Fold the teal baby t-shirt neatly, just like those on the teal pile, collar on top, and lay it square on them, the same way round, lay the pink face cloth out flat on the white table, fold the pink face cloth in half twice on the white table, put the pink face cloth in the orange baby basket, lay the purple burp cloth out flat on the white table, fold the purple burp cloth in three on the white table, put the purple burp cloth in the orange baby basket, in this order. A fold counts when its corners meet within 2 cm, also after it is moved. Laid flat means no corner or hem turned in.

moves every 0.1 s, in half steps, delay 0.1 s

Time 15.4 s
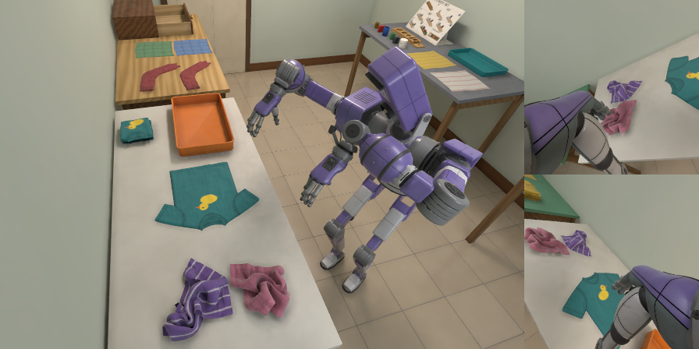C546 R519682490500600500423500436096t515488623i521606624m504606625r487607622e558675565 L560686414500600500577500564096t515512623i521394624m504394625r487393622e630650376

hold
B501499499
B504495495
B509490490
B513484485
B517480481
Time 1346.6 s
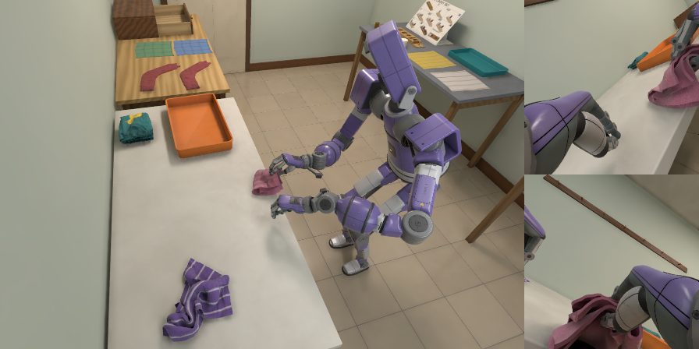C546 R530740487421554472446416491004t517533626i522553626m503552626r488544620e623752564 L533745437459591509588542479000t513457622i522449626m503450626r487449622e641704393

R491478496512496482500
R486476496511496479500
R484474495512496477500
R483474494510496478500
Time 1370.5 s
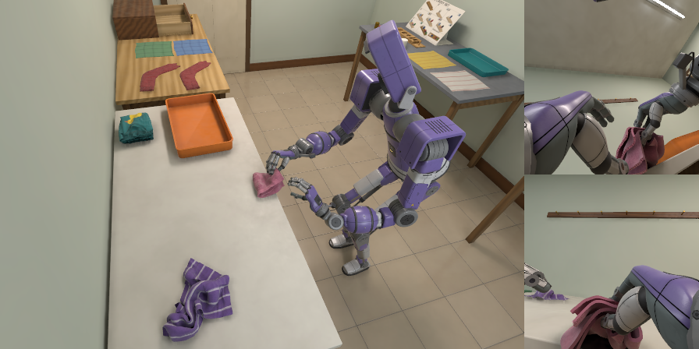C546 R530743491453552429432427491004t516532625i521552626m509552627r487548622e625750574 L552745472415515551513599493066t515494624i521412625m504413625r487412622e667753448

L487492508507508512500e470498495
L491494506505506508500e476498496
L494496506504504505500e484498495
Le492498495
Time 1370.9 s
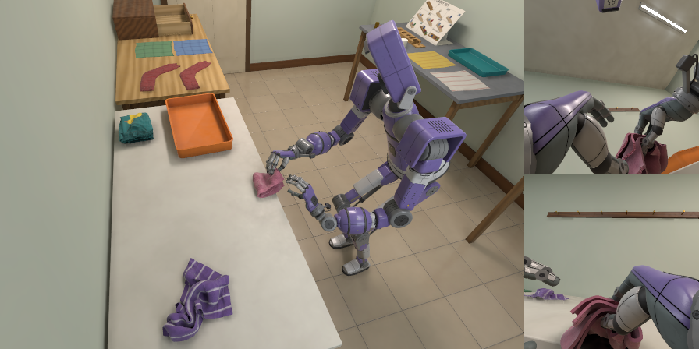C546 R530743491453552429432427491004t516532625i521552626m509552627r487548622e625750574 L549744473417506555505600497066t515494624i521412625m504413625r487412622e660752446

hold
hold
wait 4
L497500501
L495500504
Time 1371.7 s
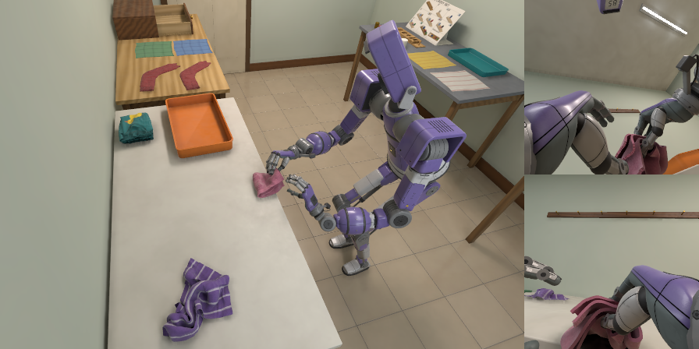C546 R530743491453552429432427491004t516532625i521552626m509552627r487548622e625750574 L549744474417505556505600497066t515494624i521412625m504413625r487412622e659752445

L491500506
L489500510
L486500510499500502500
L484500513
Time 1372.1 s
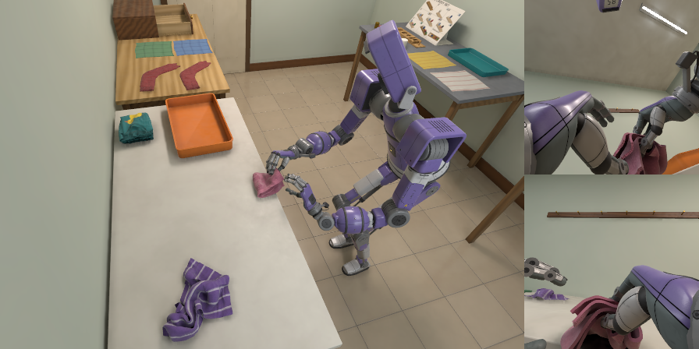C546 R530743491453552429432427491004t516532625i521552626m509552627r487548622e625750574 L547743475417505556505600497066t515494624i521412625m504413625r487412622e658752446

L483498515
L485496516
L485498516
L481498519
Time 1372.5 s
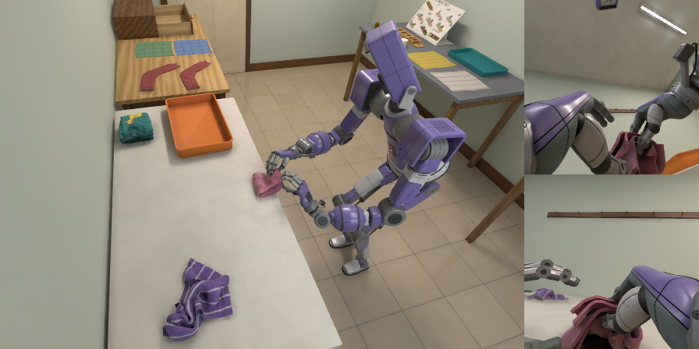C546 R530743491453552429432427491004t516532625i521552626m509552627r487548622e625750574 L544743478417505556504600497066t515494624i521412625m504413625r487412622e654752448

L480496520
L480496520
L485494516
L490488512
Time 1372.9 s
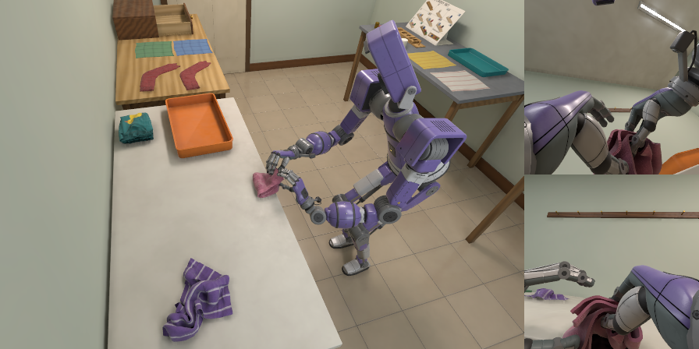C546 R530743491453552429432427491004t516532625i521552626m509552627r487548622e625750574 L539742482417505556504600497066t515494624i521412625m504413625r487412622e650752450

L494480506
L496474502
L501476498
L502478497
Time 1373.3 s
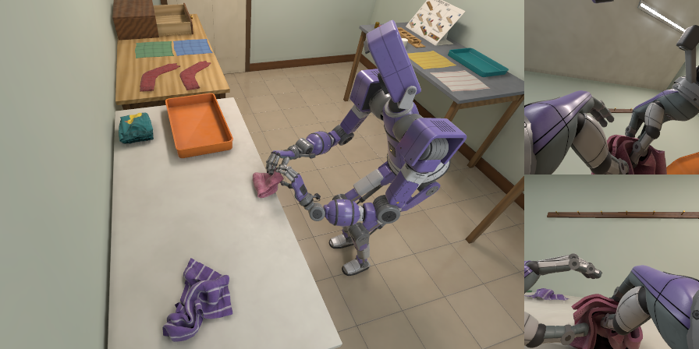C546 R530743491453552429432427491004t516532625i521552626m509552627r487548622e625750574 L538738484417505556504600497066t515494624i521412625m504413625r487412622e649751450

L503484495
L502488494
hold
hold
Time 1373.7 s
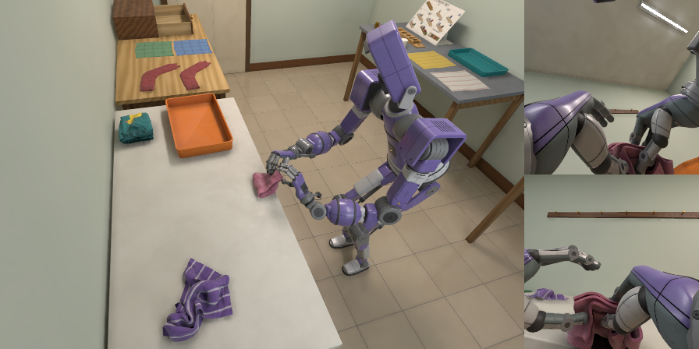C546 R530743491453552429432427491004t516532625i521552626m509552627r487548622e625750574 L539735483417505556504600497066t515494624i521412625m504413625r487412622e650751449

hold
L498502499501498491500t500492500i500506500m500506500r500505500
L495502497503496485500t500487500i500511500m500511500r500511500
L496504495504496483500t500487500i500512500m500512500r500512500
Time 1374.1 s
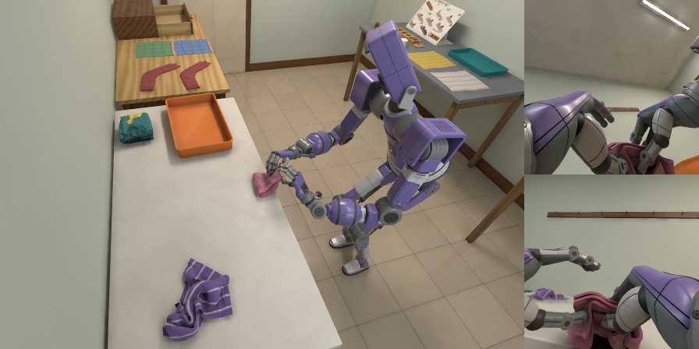C546 R530743491453552429432427491004t516532625i521552626m509552627r487548622e625750574 L538735482417508555508600498060t515490624i521416625m504416626r487415622e651751448

L495504497504496483500t500489500i500512500m500512500r500512500
L495504497503496481500t500499500i500501500m500501500r500506500
L495502497503496481500t501489498i500507499m500504499r500506500
L493504496503498481500t500499500i500504500m500504500
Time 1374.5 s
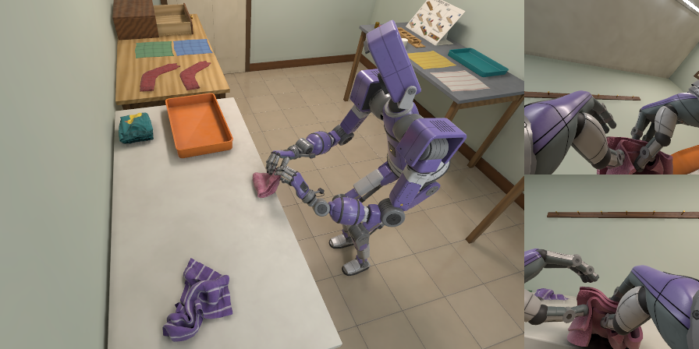C546 R530743491453552429432427491004t516532625i521552626m509552627r487548622e625750574 L537737481417518553521598500038t515480624i521426625m504426626r487428622e653751446

L493504496503498481500t500498501r500503500
L494502494502496482500t500499500i500501500m500501500r500504500
L495502497502496482500t501484497i499508498m500504499r500505500
L495502497505496482500t500499500i500501500m500501500r500501500
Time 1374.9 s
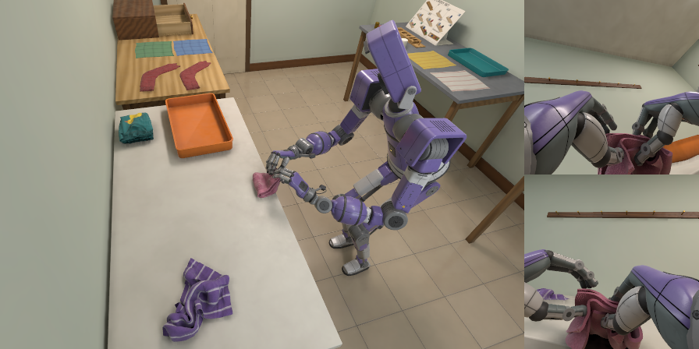C546 R530743491453552429432427491004t516532625i521552626m509552627r487548622e625750574 L536738480419528551534594503029t515475624i521431625m504430625r487432622e654750442

L495504497505496482500t501493498i500505499m500504499r500503500
L494504494502496482500t499507501i500496501m500499500r500497500
L493502496502496482500t500505501
L493502496503496481500
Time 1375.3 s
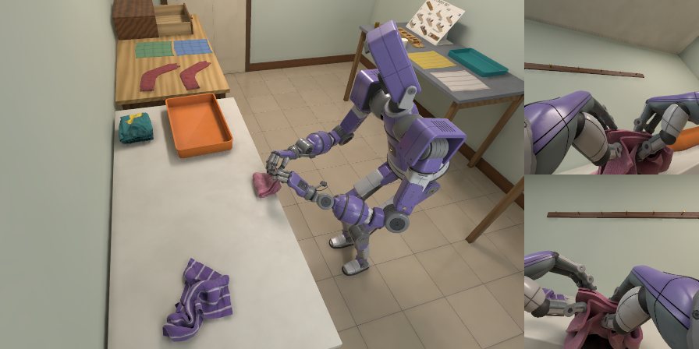C546 R530743491453552429432427491004t516532625i521552626m509552627r487548622e625750574 L535739479422537550546589506022t515471623i521434625m504433625r487433622e654749437

L495502497504498483500
L497502498502498489500
hold
hold
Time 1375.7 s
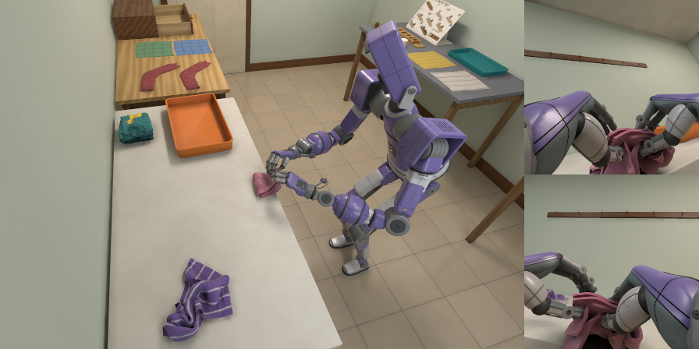C546 R530743491453552429432427491004t516532625i521552626m509552627r487548622e625750574 L534739479425544549554583509028t515475624i521432625m504432625r487431622e652747432

hold
L503502499t500495500i500504500m500504500r500506500
L503504499
Li500505500m500504500r500506500
L500504500t500496500i500505500m500504500r500506500
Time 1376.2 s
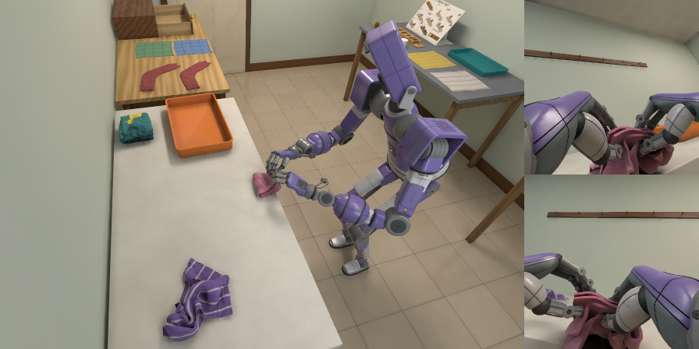C546 R530743491453552429432427491004t516532625i521552626m509552627r487548622e625750574 L535740479425544549554583509021t515471624i521435625m504435625r487436622e653747432

L502504501500502500500i500505500m500504500r500506500
L503504499t500497500i500505500m500504500r500506500
L503502499t499496500i500505500m500504500r500506500
L503504499i500505500m500504500r500506500
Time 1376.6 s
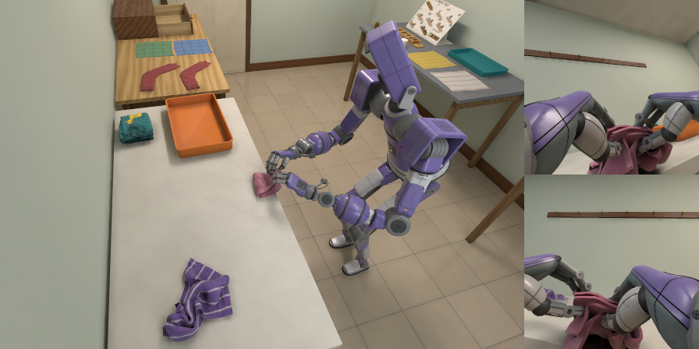C546 R530743491453552429432427491004t516532625i521552626m509552627r487548622e625750574 L535741479425544550554583509012t516467624i521441625m504440625r487443622e653747431

Lt500496500i500505500m500504500r500506500
L502504501t500495500i500506500m500504500r500506500
Lt500495500i500506500m500505500r500505499
Lt500494500i500507499m500505500
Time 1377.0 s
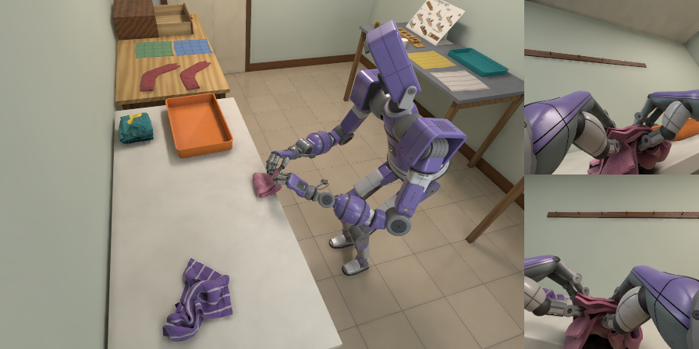C546 R530743491453552429432427491004t516532625i521552626m509552627r487548622e625750574 L535741479425544550554583509005t515464625i521445626m504444626r487451622e653747432

Li500508498m500506500
Lt500496499m500507499
Li500505498m500508498
Lt501485496i499508497m500505497
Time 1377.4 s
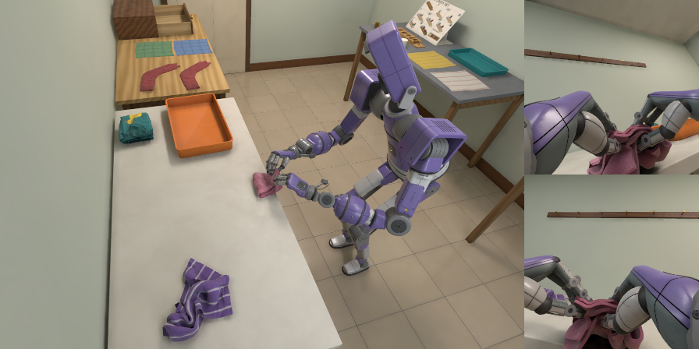C546 R530743491453552429432427491004t516532625i521552626m509552627r487548622e625750574 L535741479425544550554583509004t515466626i522448626m504447627r487453621e653747432

Lt503472490i498515494m501507495
Lt504461482i497522490m501510493
Lt505460480i497524489m501513493
hold
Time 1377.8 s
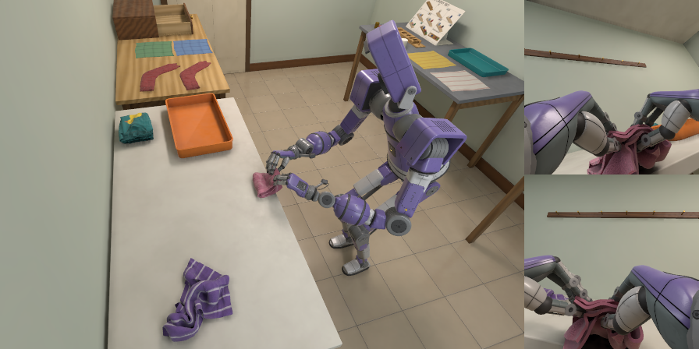C546 R530743491453552429432427491004t516532625i521552626m509552627r487548622e625750574 L535741479425544550554583509002t514464626i521448626m503446626r487453621e653747432

hold
hold
R502502501505500503500 L500502500496500502500
R502506501510500507500 L499504502494500506500
R502510501515500507500 L501506503493502507500
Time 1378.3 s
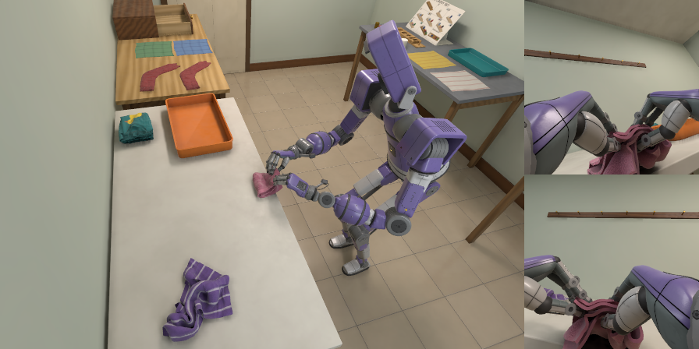C546 R530743491453553429433426490004t516532625i521552626m509552627r487548622e625750574 L535741479425544550554584508001t514464626i522449626m501447626r487453621e653747432

R502510501515500507500 L501506503493502507500
R502508501515500507500 L500504500493502507500
R502510501515500507500 L501504503493500507500
R502510501515500507500 L501504503493500507500
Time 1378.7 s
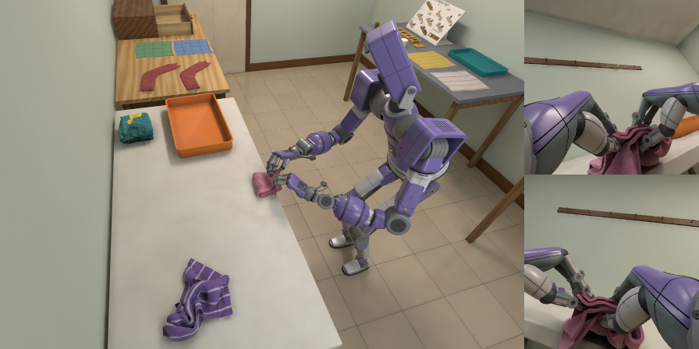C546 R530746492450557435437424482004t516532625i521552626m509552627r487548622e625750575 L535742479423542548550587503001t514464626i522449626m501447626r487453621e654748434

R502510501515500507500 L501506503494502506500
R502510501515500507500 L499506502494502506500
R502510501515500507500 L499506502493502507500
R502508501513500509500 L501504503493500507500
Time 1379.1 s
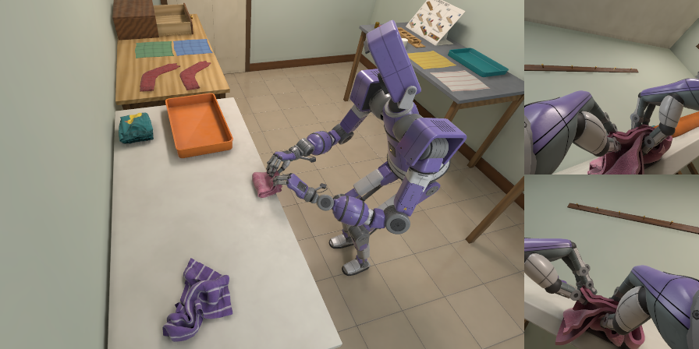C546 R531748492447561441441424474004t517532625i521552626m509551627r487548622e625750576 L535743480422541547546589498001t514464626i522449626m501447626r487453621e654748435

R501508503513500509500 L501504503493500507500
R501510503515500507500 L501506503493502507500
R501510503515502507500 L499506502493502507500
R502510501515502507500 L500504500493500507500
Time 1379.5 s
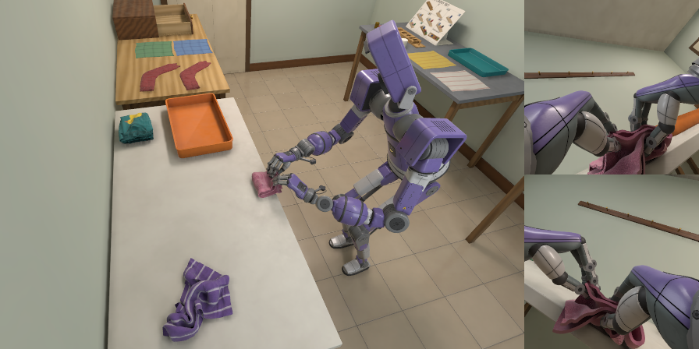C546 R531750493443563447445423467004t517532625i521552626m509551627r487548622e625750576 L535745480420539545541591493001t514464626i522449626m501447626r487453621e654749437

R502512501515500507500 L502504501494500506500t505460481
R501508503509500504500
L498500499499500502500
hold
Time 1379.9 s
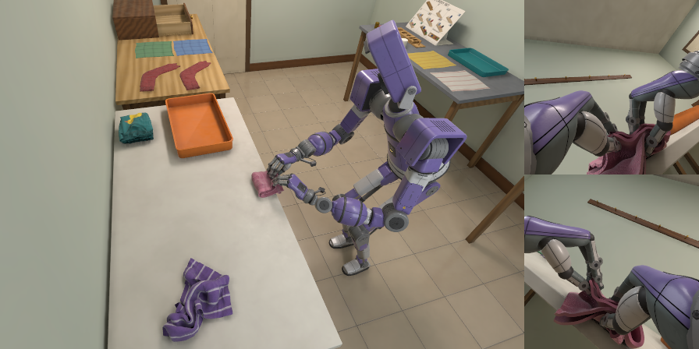C546 R531751493440565453449424460004t517533625i521552626m509551627r487548622e625750576 L535746481419538544538592489001t514464626i522449626m501447627r487453621e654750439

hold
R500500500500500500500
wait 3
Ri498478489
Rt501531487i499483492m496493495r500504501
Rt499510496i500503499m496505498r499514501
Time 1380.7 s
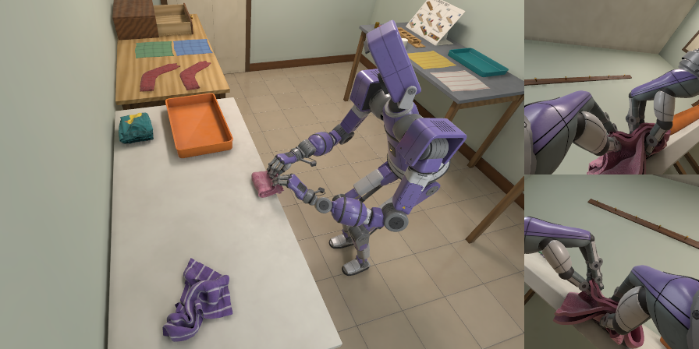C546 R531751493440565453449424460004t517533625i521552626m509551627r487548622e626750576 L535746481419538544537592489001t515464626i522448626m501447627r487453621e654750439

Rt498491499i501514500m498516499r499526502
Rt500486500i504519500m499518500r500517499
Rt499484500i503518498m499516499r501508498
Rt499491500i501510499m499509500r501505498
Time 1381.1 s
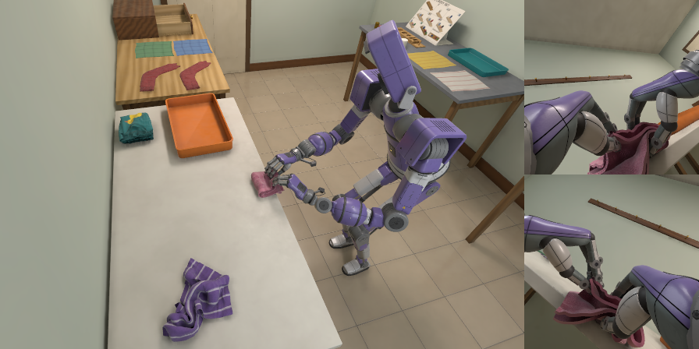C546 R531751493440565454449424460023t515527624i520565626m505565626r487569623e626750576 L535745481419538544537592489001t514464626i522448626m501447627r487453621e654750439

Rt500498500i500502500m499503500
Rt500501500
Rt500502500i500498500m500499500r500501500
hold
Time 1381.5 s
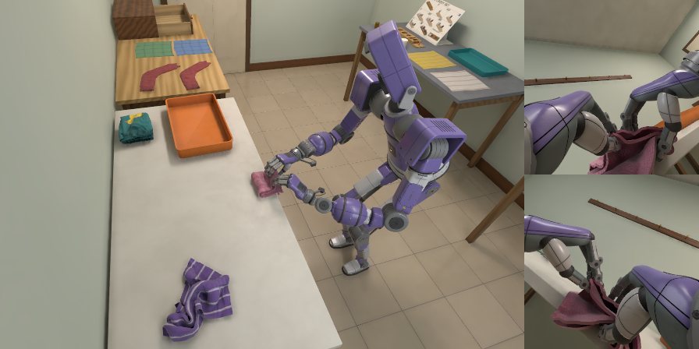C546 R531751493440565453449424460039t515520624i521574626m504574625r488574621e626750576 L535745481419538544537592489001t514464626i522448626m501447627r487453621e654750439

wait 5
L505500496499500502500
L509502494498500506500
L511504490498500506500
L510504492498500506500
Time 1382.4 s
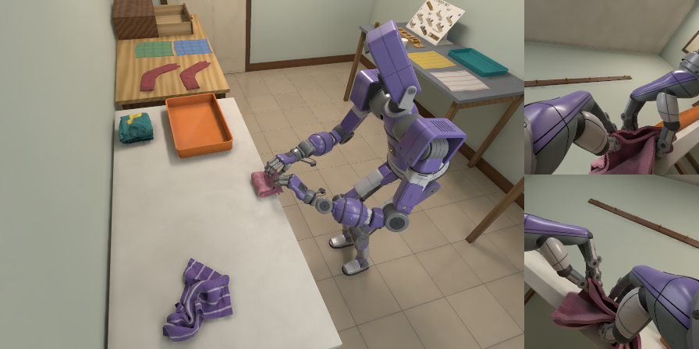C546 R531751493440565453449424460038t515520624i521573625m504573625r488574621e626750576 L536745480418537544535593489001t515464626i522448626m501446627r487453621e655750439

L510502492498500506500
L510502492498500506500
L510502492497500505500
L510504492497500505500
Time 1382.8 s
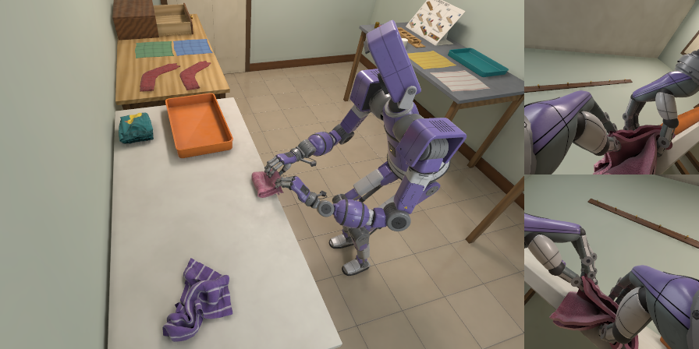C546 R531751493440565453449424460038t515520624i521573625m504573625r488574621e626750576 L538746478416534543532594488001t515463626i522448626m501446627r487453621e657750440

L510504492498500506500
L510504492499500504500
L509506494501500506500
L508510495503498507500
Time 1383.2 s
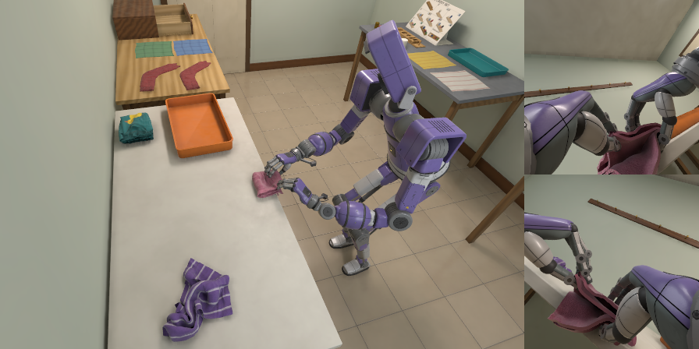C546 R531751493440565453449424460038t515520624i521573625m504573625r488574621e626750576 L540747477415531543528595486001t515463626i522448626m501446627r487453621e659751441

L506514499503498507500
L506514499503498507500
L505514496503498507500
L504514498503500507500
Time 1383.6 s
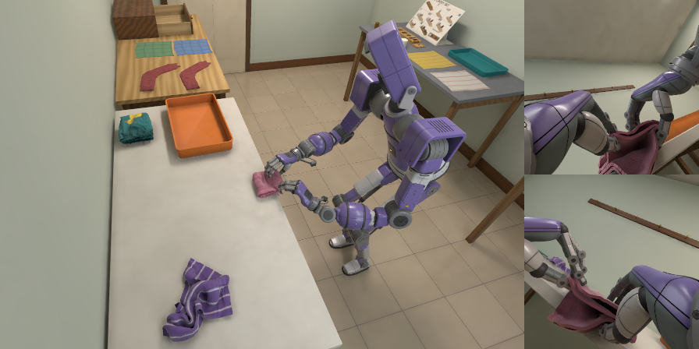C546 R531751493440565453449424460038t515520624i521573625m504573625r488574621e626750576 L542749476413526542524596488001t515463626i522448626m500446627r487453621e660752445

L504514498503500507500
L506512499503498507500
L504508501
hold
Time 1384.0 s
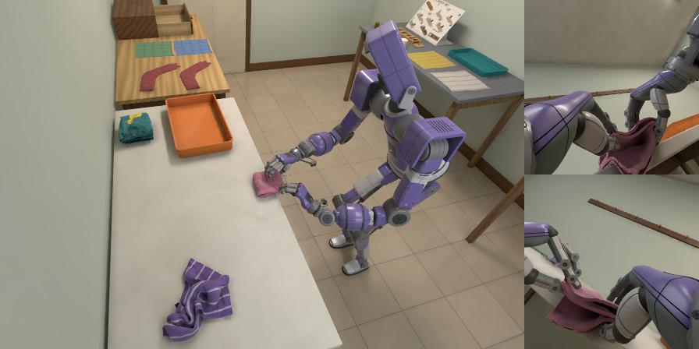C546 R531751493440565453449424460038t515520624i521573625m504573625r488574621e626750576 L542751475412521542519598491001t515463626i522448626m500446627r487453621e660753449

hold
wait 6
L500502500t504464483i497521490m504511494r500499501
L500504500502500501500t502481492i499508496m504503496r500492501
L498504499t501501498i499493499m502493499r500485501
